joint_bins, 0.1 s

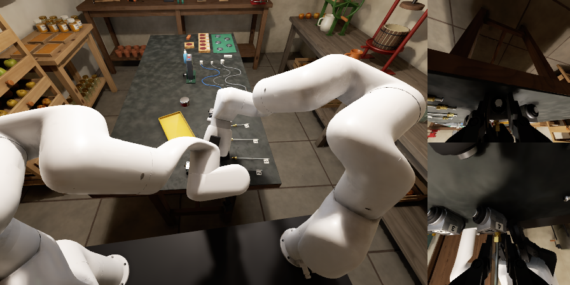R joints 38 10 -12 119 34 82 37, 347 -52 66, -59 29 -75, -44 -90 0, 20. L joints 50 5 19 132 -44 50 -65, 306 -54 30, 48 14 -86, -27 96 1, 26. Camera -27 -11 661, 63 -8 -77, -13 -99 0

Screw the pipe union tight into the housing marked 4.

131 140 135 109 109 143 106 58 128 128 128 128 128 128 128 0
